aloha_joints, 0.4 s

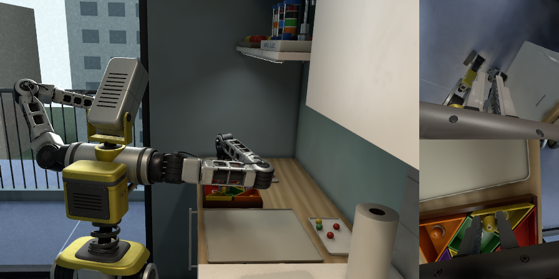R joints 66 73 -59 113 -92 104 24, 371 -346 90, -7 -3 -100, -26 96 -1, 24. L joints -28 141 51 123 -48 75 -94, 321 160 220, 0 1 -100, 42 -91 0, 14. Torso joints 421. Base. Camera -997 -528 697, 95 17 -27, 19 -98 2
[-0.492, 2.453, 0.892, 2.152, -0.842, 1.315, -1.634, 0.13, 1.148, 1.269, -1.032, 1.980, -1.613, 1.813, 0.410, 0.22, 0.421, 0.000, 0.000, 0.000]

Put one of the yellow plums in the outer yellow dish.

[-0.492, 2.452, 0.891, 2.151, -0.842, 1.316, -1.635, 0.13, 1.145, 1.192, -1.041, 1.970, -1.625, 1.815, 0.523, 0.20, 0.421, 0.000, 0.000, 0.000]
